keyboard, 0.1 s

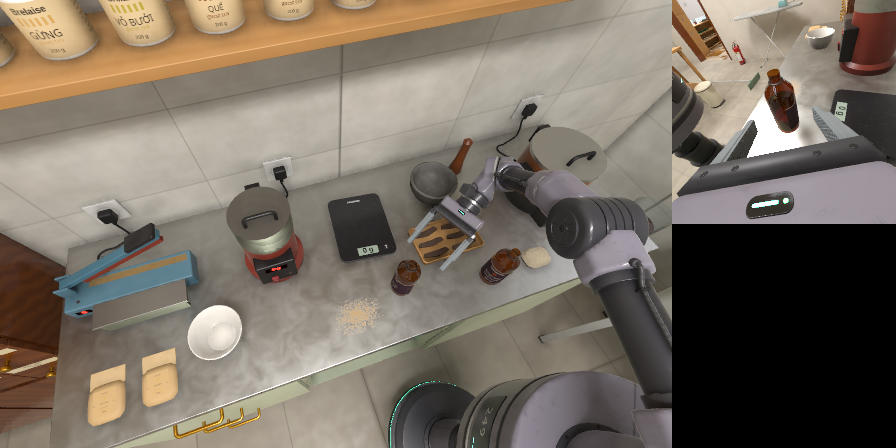R 240 751 351, -63 50 -59, -69 0 73, 95. Camera 864, 0 87 50, 100 0 0

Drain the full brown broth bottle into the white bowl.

> a7 f5 s6
